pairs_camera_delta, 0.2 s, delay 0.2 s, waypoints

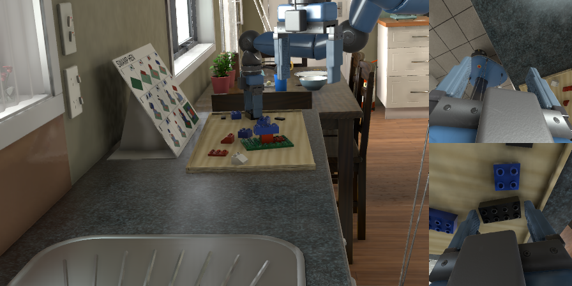R 127 -103 1957, 6 96 26, -25 -24 94, 77. L 166 -123 1069, 6 96 26, -75 -13 65, 94. Base. Camera 1342, -6 -96 -26

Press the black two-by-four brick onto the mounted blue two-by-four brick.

R: position x=+0 y=+2 z=+1 rotation rx=+0.0 ry=+0.0 rz=+0.1 | L: position x=+0 y=+1 z=+0 rotation rx=+0.2 ry=+0.4 rz=+0.1 | base forward=+0 left=+0 turn_left=+0.0
